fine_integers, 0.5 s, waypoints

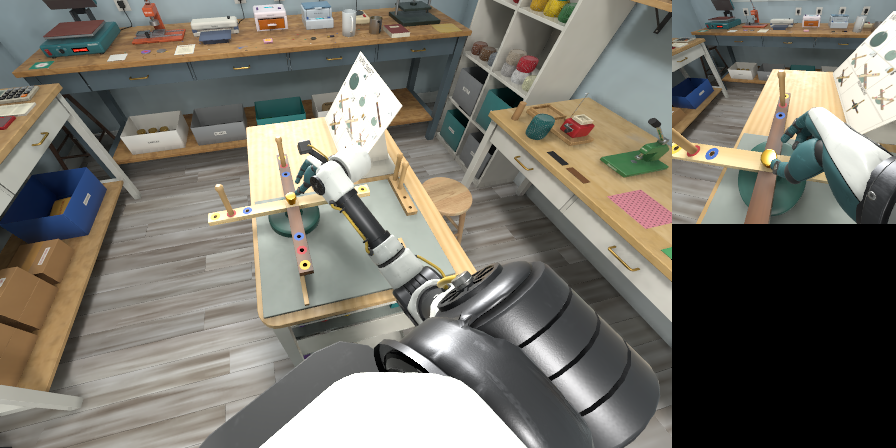R 558 -300 140, 31 51 -80, 85 -52 -1, 17, tips 15 24 124, 15 70 125, 7 43 73, -10 40 66, -21 39 59. Base. Head -37 52. Camera 52 -50 668, 49 -37 -79, -60 -80 0
55786,-30007,14012,-23738,-13224,-7845,1734,1530,2430,12437,1479,7004,12503,663,4323,7348,-974,4043,6586,-2107,3928,5948,0,0,0,-6487,9000

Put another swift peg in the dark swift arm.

45353,-46770,11519,-28274,-5836,-8833,1714,1557,2370,12404,1463,6959,12499,652,4368,7306,-977,4045,6571,-2124,3933,5922,-5,-4,1,-6482,8997
